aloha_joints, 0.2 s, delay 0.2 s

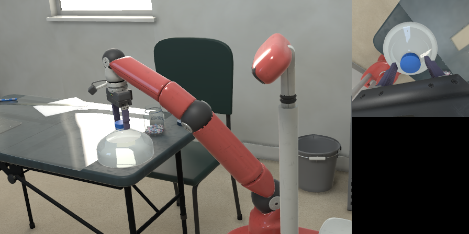R joints -45 34 -71 51 34 112 113, 550 110 870, 0 0 -100, 86 -51 0, 72. Torso joints 189. Camera -473 1389 1452, 50 -80 -34, -86 -50 -8
[-0.783, 0.585, -1.231, 0.893, 0.596, 1.956, 1.973, 0.66, 0.189]

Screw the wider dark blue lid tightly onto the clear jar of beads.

[-0.797, 0.563, -1.238, 0.897, 0.596, 1.925, 1.970, 0.68, 0.189]
